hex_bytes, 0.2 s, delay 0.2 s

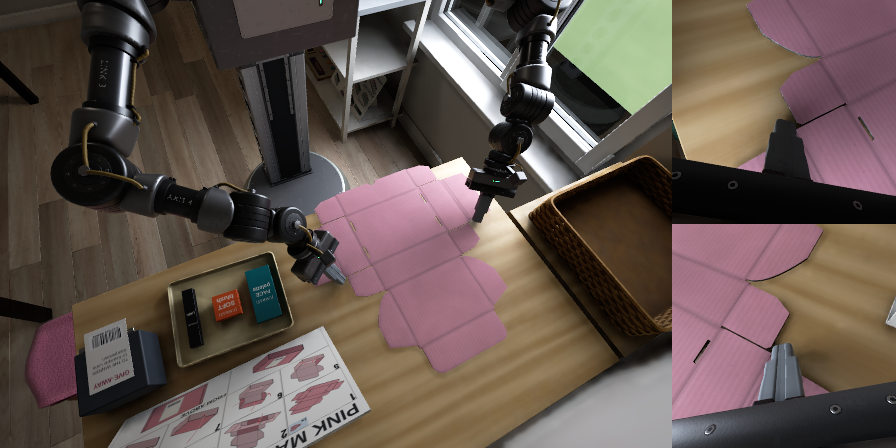R 36 702 199, 58 76 -30, -45 -1 -89, 0. L 408 702 371, -14 76 -63, -98 0 22, 0. Base. Camera 720, 4 90 44, 100 -4 0

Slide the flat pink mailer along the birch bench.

74E74375A800800800FF87518BF763800800800FFE800800800
